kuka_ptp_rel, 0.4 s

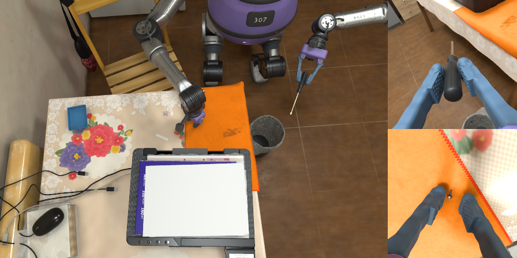R joints 81 40 -73 72 -101 98 84, 598 -315 30, 0 0 -100, -80 -60 0, 20. L joints 90 49 -97 134 18 -61 -97, 503 99 125, 84 -39 -37, -42 -91 0, 15. Torso joints 57. Camera 1012 -321 1142, -32 0 -95, 7 100 -2

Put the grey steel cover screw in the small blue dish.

R: PTP_REL {A1 -0.23, A2 -0.10, A3 -0.05, A4 -0.13, A5 0.07, A6 -0.11, A7 0.50}
R: GRIP(16.8)
L: GRIP(0.0)
